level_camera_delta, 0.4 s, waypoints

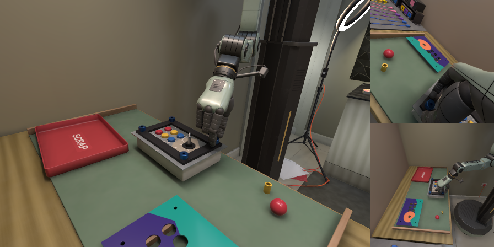R 96 273 520, 0 100 0, -50 0 -87, 18, tips 20 30 149, 20 82 150, 8 52 89, -13 48 80. Base. Camera 1166, 1 41 91, 100 -3 0

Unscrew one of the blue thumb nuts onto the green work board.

R498501500500500500492t499506500i501493500m500500500r500500499 B500500500
